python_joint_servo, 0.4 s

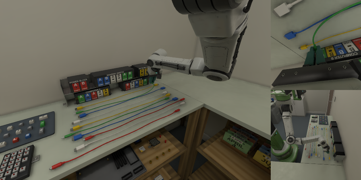R joints 81 52 -95 97 39 -68 32, 848 -288 63, 42 -9 -90, 19 98 0, 10. Torso joints 551. Base. Camera 167 245 419, 78 -44 -45, -51 -86 -3
arm.servo_j([1.412, 0.913, -1.662, 1.695, 0.679, -1.193, 0.550])
arm.gripper.move(0.010)
torso.move(0.551)
base.move(0.000, 0.000, 0.000)

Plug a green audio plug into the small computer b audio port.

arm.servo_j([1.360, 0.948, -1.660, 1.596, 0.809, -1.097, 0.325])
arm.gripper.move(0.000)
